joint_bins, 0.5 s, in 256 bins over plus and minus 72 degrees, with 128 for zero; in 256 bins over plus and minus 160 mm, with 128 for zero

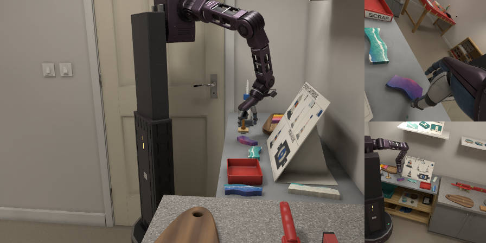R joints 52 72 -117 88 -85 60 21, 173 -419 935, 2 -2 -100, -99 15 -2, 42, tips 12 2 105, 13 76 106, 6 36 62, -8 33 55, -18 33 50. Torso joints 924. Base. Camera -701 -1571 1330, 42 87 -26, 90 -44 -3

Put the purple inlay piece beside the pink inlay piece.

124 128 128 124 134 125 123 132 128 128 128 128 128 128 128 128 128 128 128 128 128 128 128 128 128 128 128
